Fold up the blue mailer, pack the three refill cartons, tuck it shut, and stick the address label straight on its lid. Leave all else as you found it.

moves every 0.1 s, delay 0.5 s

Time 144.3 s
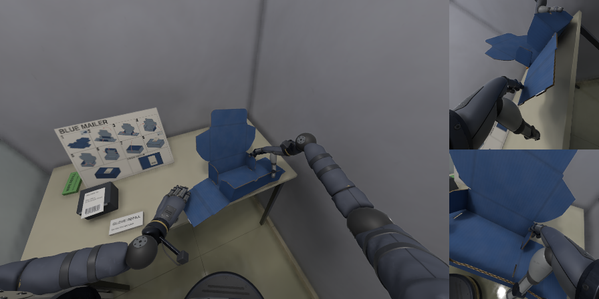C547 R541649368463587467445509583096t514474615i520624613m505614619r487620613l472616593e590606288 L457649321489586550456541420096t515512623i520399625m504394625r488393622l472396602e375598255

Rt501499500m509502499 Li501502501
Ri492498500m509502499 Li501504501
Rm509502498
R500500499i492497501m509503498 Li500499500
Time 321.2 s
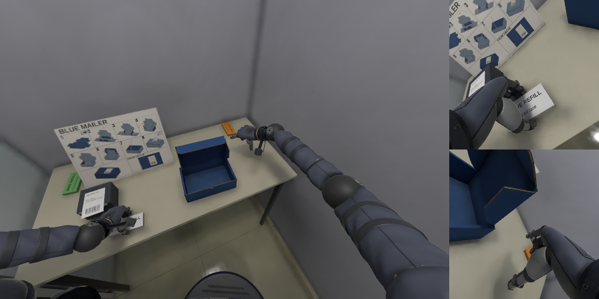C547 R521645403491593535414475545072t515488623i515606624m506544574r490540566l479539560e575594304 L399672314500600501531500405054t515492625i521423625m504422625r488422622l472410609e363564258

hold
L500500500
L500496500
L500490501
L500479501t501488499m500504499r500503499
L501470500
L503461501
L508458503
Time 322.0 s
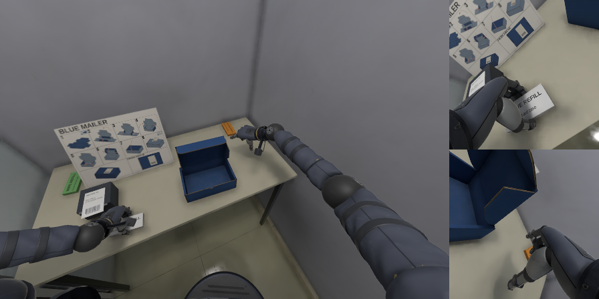C547 R521645403491593535414475545072t515488623i515606624m506544574r490540566l479539560e575594304 L400671314500600500531500405054t514492625i521423625m504422625r488422622l472410609e363564258

L520467507500501500500
R500501500 L533478512500502500500
L543488517
L549494519500502500500
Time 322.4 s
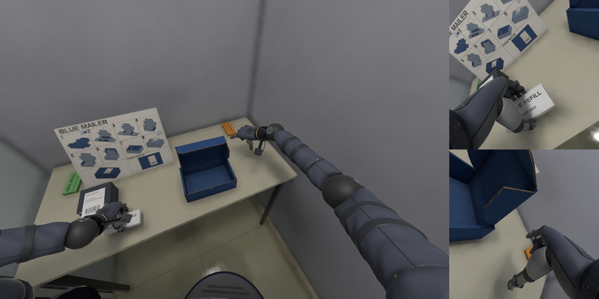C547 R521645403491593534414475545072t515488623i515606624m506544574r490540566l479539560e575594304 L400661314500600500531500405054t515492625i521423625m504422625r488423621l472410609e361560253

L552496519500502500500e515528547
L552496519500502500500e520526550
L552495519500502500500
L552495519500502500500
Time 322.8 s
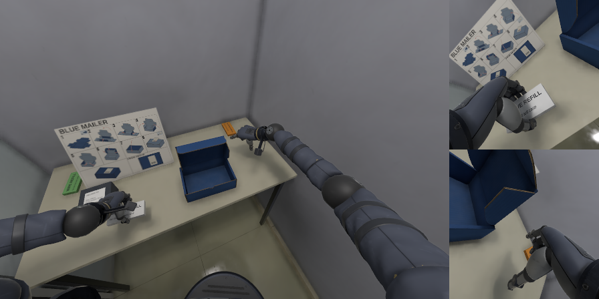C547 R521645403491593535414475545072t515488623i515606624m506544574r490540566l479539560e575594305 L410648318500600500529500404054t516492625i521423625m504423625r488423621l472410609e361557252

L551496519500502500500
L551496520500502500500e536518544
L551496521500502500500e540515542
L550498522e542515537
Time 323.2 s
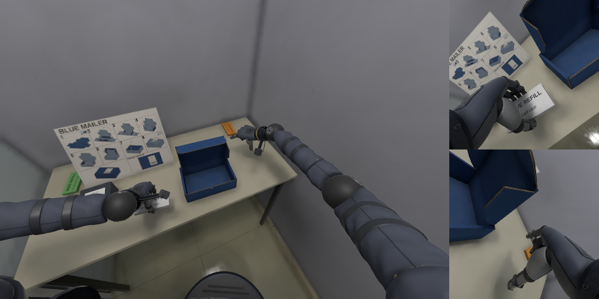C547 R521645402491593535414475545072t515488623i515606624m506544574r490540566l479539560e575594304 L433646326500600500526500404054t516492625i521423625m504423625r488423621l472410609e367568271

L547500525500501500500e543512533
L544503528e542509528
L535505530e536507521
L525508531t499488499e528505515
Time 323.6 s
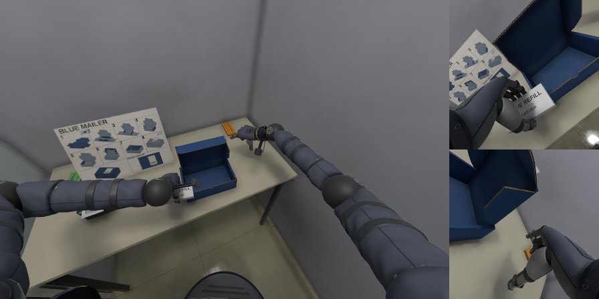C547 R521645403491593535414475545072t515488623i515606624m506544574r490540566l479539560e575594304 L455645335500600500524500403054t516492625i521423625m504423625r488423621l472410609e381578291

L513512530e520504509
L505517528e513505504
L500522522e509507501
L497526515e507509499
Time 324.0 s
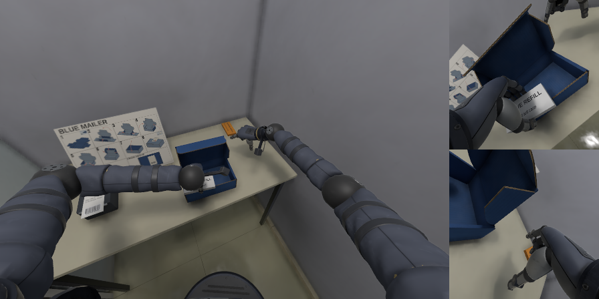C547 R521645403491593535414475545072t515488623i515606624m506544574r490540566l479539560e575594304 L475646346500600500522500403054t516492625i521423625m504423625r488423621l472410609e400584306

L497529508e506511497
L499530503
L499527500
L500522500
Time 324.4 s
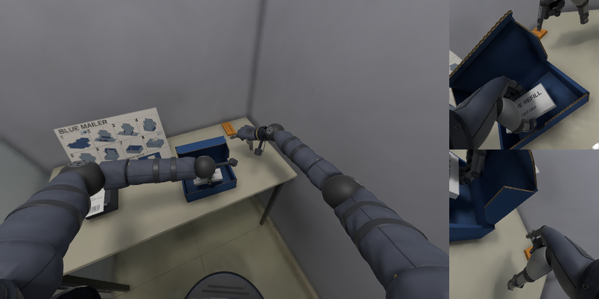C547 R521645403491593535415475545072t515488623i515606624m506544574r490540566l479539560e575594304 L481652359500600499523500403054t515492624i521423625m504423625r488423621l472410609e410586310

L500515500
L500508499
hold
L500500500
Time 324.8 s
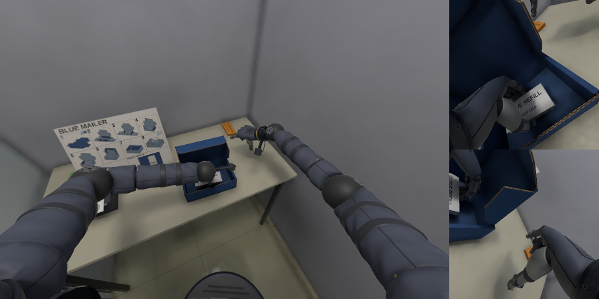C547 R521645402491593535414475545072t515488623i515606624m506544574r490540566l479539560e575594304 L480664362500600500522500403054t515492624i521423625m504423625r488423621l472410609e413590309

hold
hold
L500499500
hold
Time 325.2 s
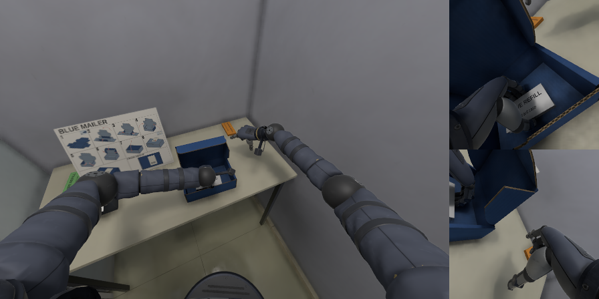C547 R521645402491593534414475545072t515488623i515606624m506544574r490540566l479539560e575594304 L480670362500600500522500403054t515492624i521423625m504423625r488423621l472410609e415594308

L500498499
hold
hold
L499499500
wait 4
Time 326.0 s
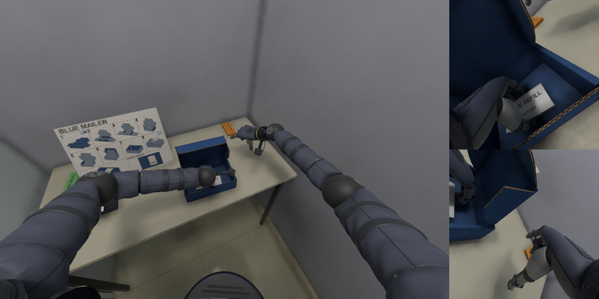C547 R521645403491593534414475545072t515488623i515606624m506544574r490540566l479539560e575594304 L480670362500600500522500403054t515492624i521423625m504423625r488423621l472410609e415594308

hold
hold
hold
hold
L500500502
L499500504
L499501504
L499502502
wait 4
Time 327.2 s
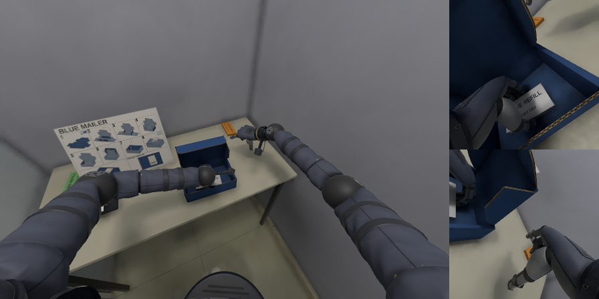C547 R521645403491593535414475545072t515488623i515606624m506544574r490540566l479539560e575594304 L480670363500600500522500403054t515492624i521423625m504423625r488423621l472410609e415594308

hold
Lt499491500i499504500m500503500r501501500
Lt500498500i500501500m500501500r500501500l500499500
Lt500501500i500499500m500499500r500499500
Lt500502500i500498500m500497500r500498500l500498499
Lt500503500i500496500m500496500r500496500l500497499
Lt500504500i500494500m500494500r500494500l500496498
Lt500507500i500489500m500488500r500488500l500494497
Lt500503500l500497499
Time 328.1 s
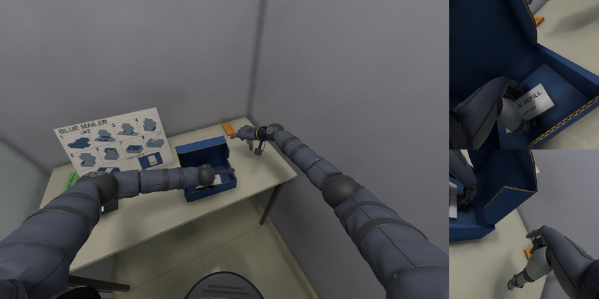C547 R521645403491593535414475545072t515488623i515606624m506544574r490540566l479539560e575594304 L479670363500600500522500403056t515493624i521422625m504422625r488422621l472410609e415594308

Lt499500500i500494500l500498499
Lt500498500l500501500
Ll500502501
Lm501500500
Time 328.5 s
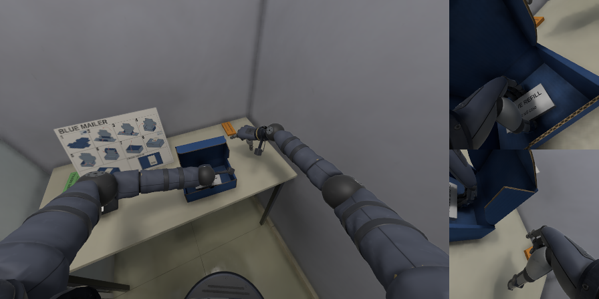C547 R521645403491593535414475545072t515488623i515606624m506544574r490540566l479539560e575594304 L479670363500600500522500403064t515496624i521417625m503417625r488417621l472407608e415594308

L500498500l500501501
L501491499l500501500
L501483498e495490504
L501474497
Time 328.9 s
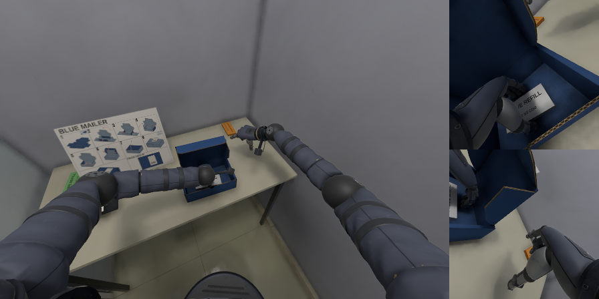C547 R521645403491593535414475545072t515488623i515606624m506544574r490540566l479539560e575594304 L479670363500600500522500403074t515498624i521410625m503409625r488409621l473406607e415594308

L501468495l500499500
L502465490
L502467484
L499472477e488489500
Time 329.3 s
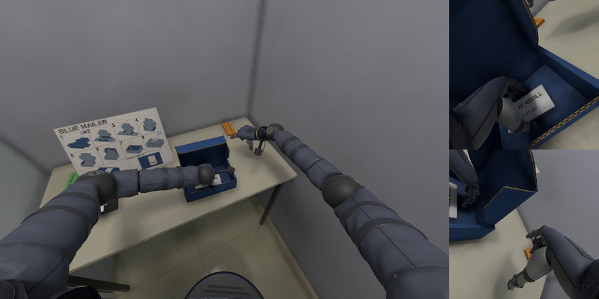C547 R521645402491593534414475545072t515488623i515606624m506544574r490540566l479539560e575594304 L480668363500600500522500403074t515498624i521410625m504409625r488409621l473408608e415593308

L494478470e485490497
L485484467e478493491
L475489466e471494485
L466493470e464493479
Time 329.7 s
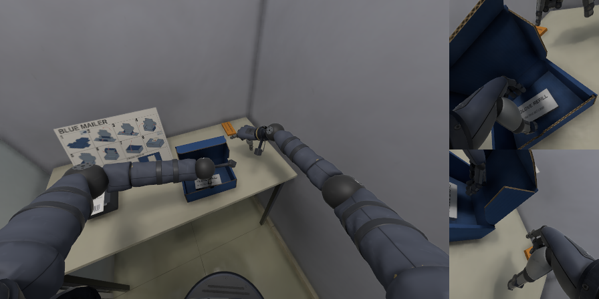C547 R521645402491593534414475545072t515488623i515606624m506544574r490540566l479539560e575594304 L480654360500600500522500403074t515498624i521410625m504409625r488409621l472406608e411588310

L461494475500499500500e463490476
L459491482500498500500e463486474
L458487488500498500500e463482472
L456483493500497500500e465478470
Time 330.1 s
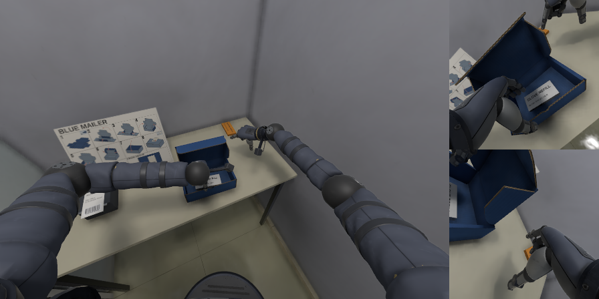C547 R521645403491593534415475545072t515488623i515606624m506544574r490540566l479539560e575594304 L476645347500600501522501403074t515498624i521409625m504409625r488409621l472407608e404584308

L456481496500496499500
L458481498500496499500
L462483498500496500500
L472487499500497500500
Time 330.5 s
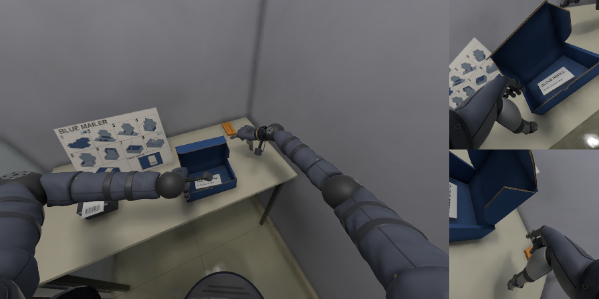C547 R521645403491593534414475545072t515488623i515606624m506544574r490540566l479539560e575594304 L459641337500600501524501403074t515498624i521409625m504409625r488409621l472407608e388580298

L483491499500498500500
L492496500
hold
hold
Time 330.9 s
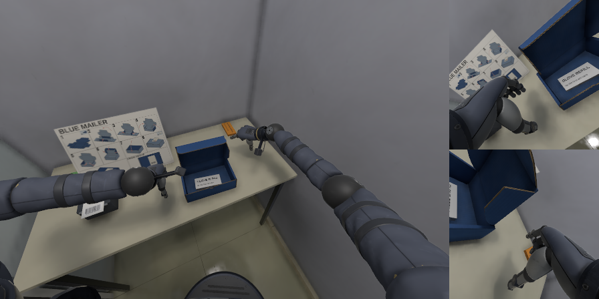C547 R521645403491593535414475545072t515488623i515606624m506544574r490540566l479539560e575594304 L440633336501600501530501405074t515498624i521409625m504409625r488409621l472407608e374570284

hold
hold
hold
hold
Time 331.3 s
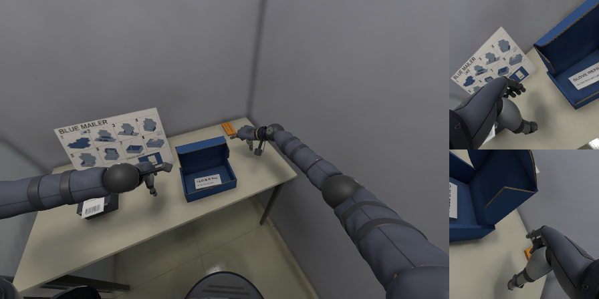C547 R521645403491593535414475545072t515488623i515606624m506544574r490540566l479539560e575594304 L433630335501600501532501405074t515498624i521409625m504409625r488409621l472407608e369566276

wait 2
Li500499500
Lt500505500i500492498m500497500r500499500
Lt498519497i500479493m500486497r500491498l500497499
Lt498529490i500470487m500473491r500478494l499487493
Lt500530484i500472486m500472488r500467487l498478486
Lt500521485i500480488m500475487l497473479
Lt499511490m500486491l498480483
Lt500505495m500492494r500491494
Ll499495494
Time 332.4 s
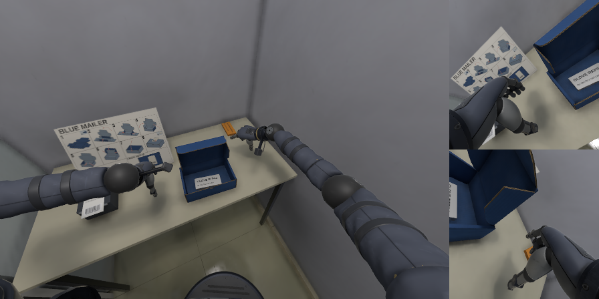C547 R521645403491593535414475545072t515488623i515606624m506544574r490540566l479539560e575594304 L433630335501600501532501405086t515504624i521401623m504405625r488407621l472406608e369566276

Lt502500499
Lt501500500
Ri501500500m500500505r500500502 Lr500500499
Ri503500500m499503522r500499515l501498506
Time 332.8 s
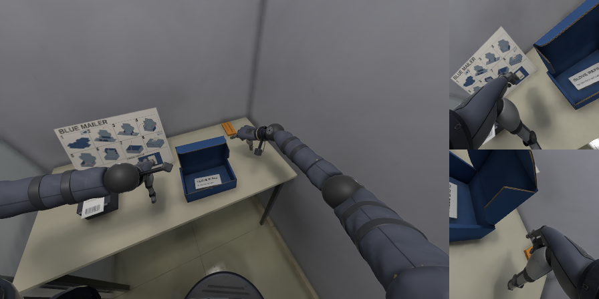C547 R521645403491593535414475545072t515488623i515606624m506544574r490540566l479539560e575594304 L433630335501600501532501405096t514535608i521372608m504373611r488375609l470380589e369566276

Ri505500500m498526543r498510540l500502528
Ri505501500m498550544r496545553l497527547
Rm499558528r497560540l493556539
Rm500535508r498554516l493563515
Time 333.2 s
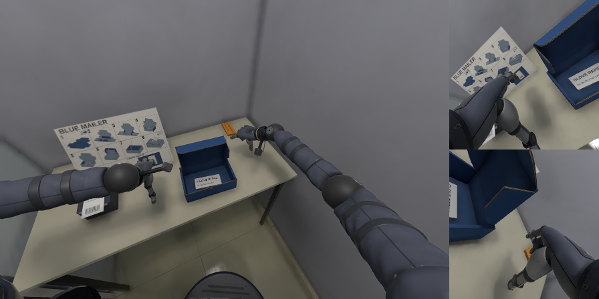C547 R521645403491593535414475545072t515488623i515605624m506544574r490540566l479539560e575594304 L433630335501600501532501405096t515536606i521371607m504370608r488369605l469375584e369566276

Rm500519500r501529500
Rr501513498l499515495
Rl500505497
hold
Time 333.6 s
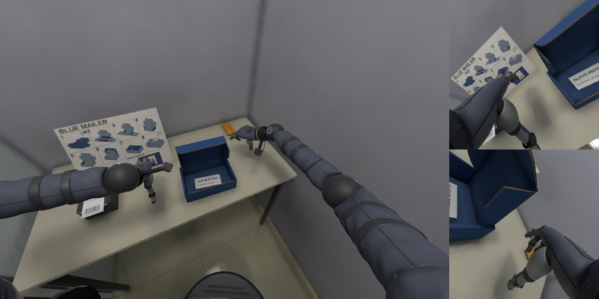C547 R521645403491593534414475545089t515488623i520606624m504577622r487562616l478549599e575594304 L433630335501600501532501405096t515536606i521371607m504370608r488369604l469375584e369566276

Re497504499
Re493509496
Re490512495
Re488512495
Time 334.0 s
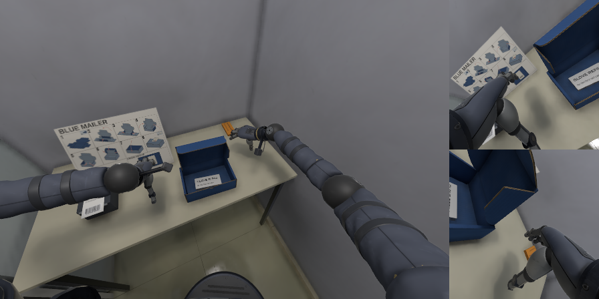C547 R521645403491593535414475545096t515488623i521606624m504605625r487605622l472601604e575594304 L433630335501600501532501405096t515536606i521371607m504370608r488369604l469375584e369566276

Re487511495
Re487510496
Re486509496
Re485508496
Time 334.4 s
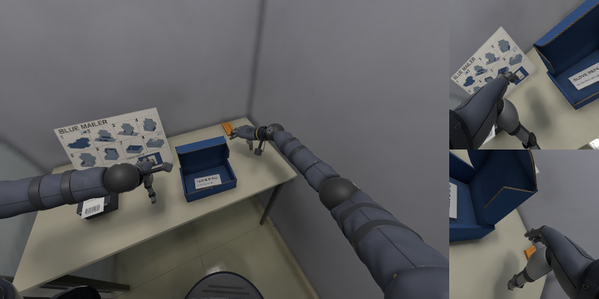C547 R521645403491593535415475545096t515488623i521606624m504606625r487606622l472604602e574596304 L433630335501600501532501405096t515536606i521371607m504370608r488369604l469375584e369566276

hold
L500501499
hold
hold
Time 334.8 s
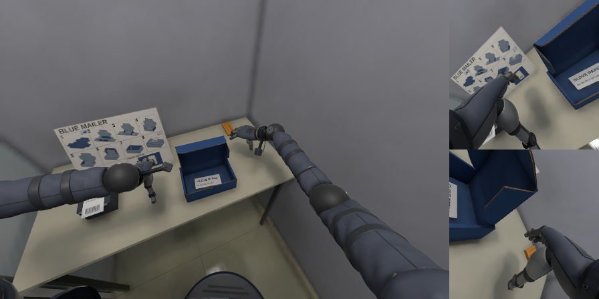C547 R521645403491593534415475545096t515488623i521606624m504606625r487606622l472604602e568601302 L433630335501600501532501405096t515536606i521371607m504370608r488369604l469375584e369566276

hold
hold
hold
hold
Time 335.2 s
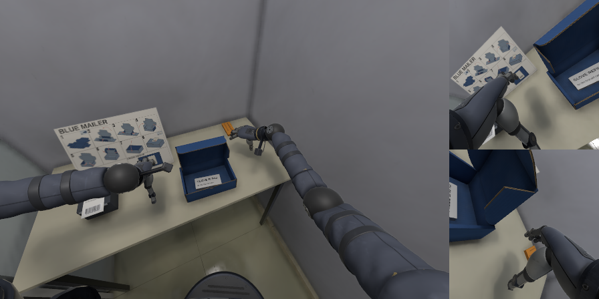C547 R521645403491593535415475545096t515488623i521606624m504606625r487606622l472604602e564603301 L433630335501600501532501405096t515536606i521371607m504370608r488369604l469375584e369566276

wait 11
R500500499
R502500498 B501500501
R502500498 B501500503
R502500498 L498500499500499500500 B502500505
R503500496 L497500498 B503500506
R505500495500501500500 L497500498 B504500507
R507500495e503508493 L498500499 B505500509
R508500494500501500500e504509492 L497499498500499500500 B506500511
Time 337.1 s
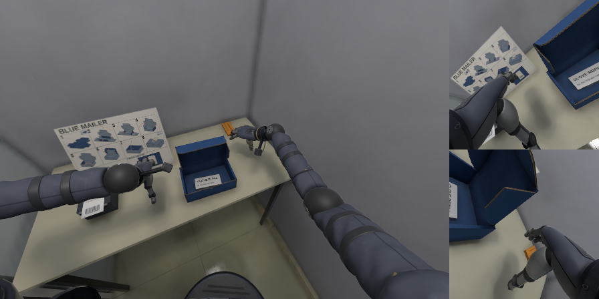C547 R521644402491593535414475545096t515488623i521606624m504606625r487606622l472604602e565603301 L433630335501600501532501405096t515536606i521371607m504370608r488369604l469375584e369566276

R509500492500502500500e508508491 L497499498 B507500512
R511500491500502500500 L497500499500499500500 B507500513
R513500490500502500500 L498501499 B507500515
R515500489500503500500 L498500498 B508500516
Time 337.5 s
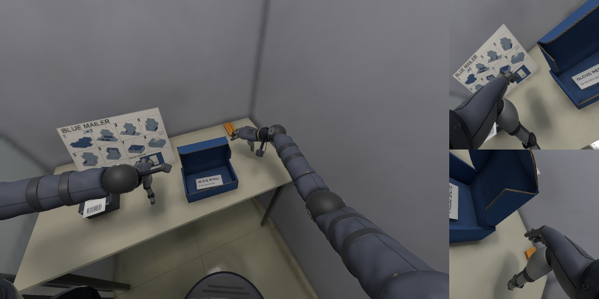C547 R523645401491593535415475546096t515488623i521606624m504606625r487606622l472604602e567605299 L432630335501600501533501406096t515536606i521371607m504370608r488369604l469375584e368566275

R517500488500503500500 L498499498 B509500517
R518501487500503500500 L498500499500499500500 B510500518
R519500486500503500500 L498500499 B511500519
R520500485499503500500 B511500520
